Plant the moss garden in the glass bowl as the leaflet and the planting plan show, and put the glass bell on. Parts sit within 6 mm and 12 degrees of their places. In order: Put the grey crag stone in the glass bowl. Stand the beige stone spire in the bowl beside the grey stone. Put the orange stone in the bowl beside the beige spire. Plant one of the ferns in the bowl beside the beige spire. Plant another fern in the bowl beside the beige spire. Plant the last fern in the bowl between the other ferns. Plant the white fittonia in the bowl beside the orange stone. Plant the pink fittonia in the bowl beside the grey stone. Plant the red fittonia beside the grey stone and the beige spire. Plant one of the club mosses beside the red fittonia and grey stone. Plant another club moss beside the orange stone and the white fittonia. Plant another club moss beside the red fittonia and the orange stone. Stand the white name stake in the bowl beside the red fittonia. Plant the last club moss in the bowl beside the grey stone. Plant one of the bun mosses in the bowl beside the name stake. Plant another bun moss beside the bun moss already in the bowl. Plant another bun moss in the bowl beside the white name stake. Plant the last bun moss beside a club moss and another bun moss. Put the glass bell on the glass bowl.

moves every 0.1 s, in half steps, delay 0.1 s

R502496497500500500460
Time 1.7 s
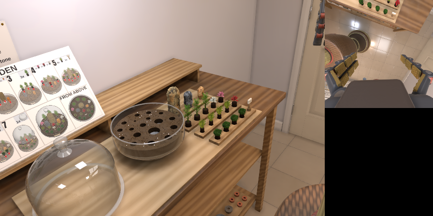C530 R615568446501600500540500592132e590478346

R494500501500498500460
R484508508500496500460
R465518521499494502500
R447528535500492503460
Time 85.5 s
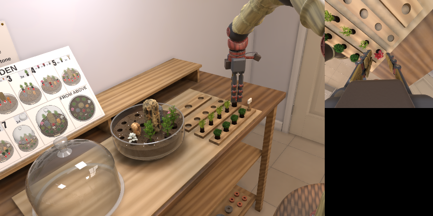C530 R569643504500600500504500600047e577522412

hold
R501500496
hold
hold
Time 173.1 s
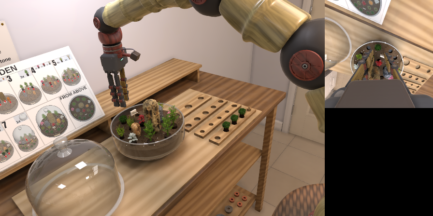C530 R458607461500600501544500590036e530512385

R597466497498574499500
R601482498498576499500
R604498494498576499500
R604506494500574497500
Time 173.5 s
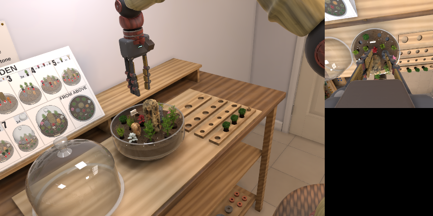C530 R478601461499600500584501555042e543502380

R605514493500574497500
R604520494500572497500
R602526496500572497500
R602530496500570500500
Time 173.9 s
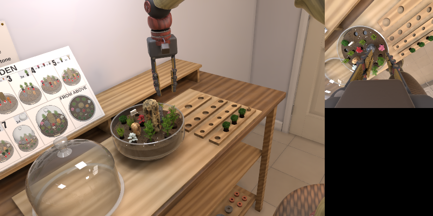C530 R500606460500600500600500504042e554497377

R601534495500570500500
R601538495500570497500
R598542495500570497500
R595548496500568497500
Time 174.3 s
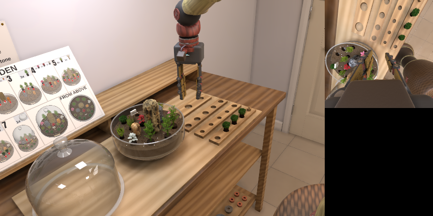C530 R519613460499600500591501459042e560495376

R592552496501568498500
R588556495501568498500
R578554495501562498500
R564552495501552498500
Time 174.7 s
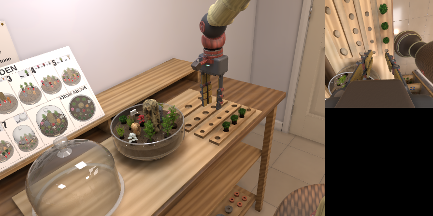C530 R541626460500600500555500416042e568497378

R542544497501538498500
R527536497500528500500
R514524498500518500500
R508516496501512498500
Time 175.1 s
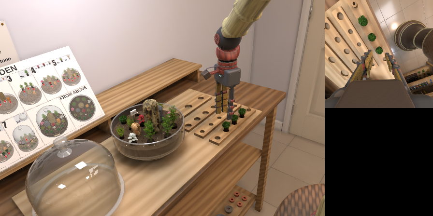C530 R549635460499600500531500405042e570499382

R502506497
hold
hold
hold
